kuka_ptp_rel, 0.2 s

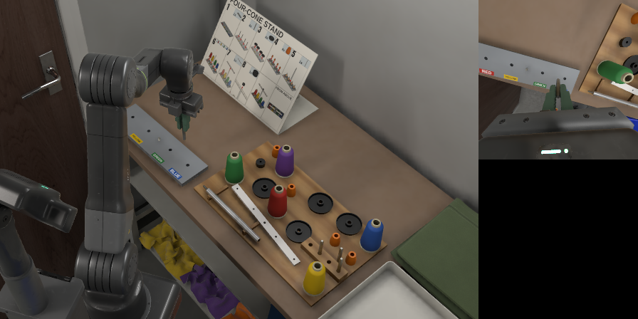R joints -8 34 82 0 64 18, 566 1 151, 0 -1 -100, -17 -98 1, 8. Torso joints 418. Base. Camera -595 -490 1469, 63 18 -76, 28 -96 1

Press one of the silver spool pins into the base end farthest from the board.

PTP_REL {A1 -4.12, A2 2.83, A3 -4.10, A4 0.40, A5 1.17, A6 -3.19}
GRIP(0.0)
